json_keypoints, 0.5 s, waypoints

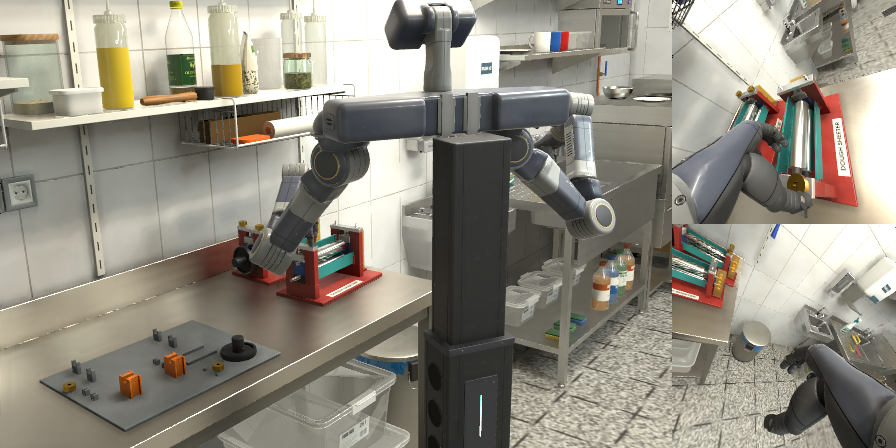R 280 -463 362, 0 0 -100, 100 1 0, 70, tips 15 4 124, 24 89 126, 6 89 125, -10 41 65, -22 39 59. L 552 132 193, -1 0 -100, -90 44 1, 72, tips 24 2 124, 23 -84 126, 6 -84 125, -10 -40 66, -21 -39 60. Base. Camera -1357 741 768, 91 -33 -26, -35 -94 -3
{"right": {"points": [279.4, -462.9, 481.8, 234.6, -462.8, 361.7, 324.8, -462.3, 361.9], "thumb": [14.8, 4.0, 124.5], "index": [23.8, 88.9, 125.6], "middle": [6.4, 89.4, 125.3], "ring": [-9.9, 40.6, 65.5], "little": [-21.7, 39.2, 59.1]}, "left": {"points": [553.1, 132.6, 313.4, 511.0, 152.3, 193.7, 593.2, 111.9, 193.2], "thumb": [23.7, 2.4, 123.8], "index": [23.5, -84.2, 125.6], "middle": [6.0, -84.2, 125.0], "ring": [-9.9, -40.1, 65.8], "little": [-21.4, -38.9, 59.6]}, "base": [0.0, 0.0, 0.000]}

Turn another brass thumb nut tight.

{"right": {"points": [282.1, -461.6, 481.8, 237.3, -461.6, 361.7, 327.2, -461.1, 361.9], "thumb": [14.7, 4.1, 124.5], "ring": [-9.9, 40.5, 64.8], "little": [-21.4, 39.2, 58.7]}, "left": {"points": [567.5, 115.4, 311.4, 534.3, 132.1, 191.5, 600.5, 99.5, 191.4], "thumb": [9.4, -16.2, 123.2], "index": [23.5, -83.9, 125.5], "middle": [6.1, -84.6, 125.0], "ring": [-9.9, -40.2, 66.0], "little": [-21.2, -38.9, 59.6]}, "base": [0.2, 0.0, -0.001]}
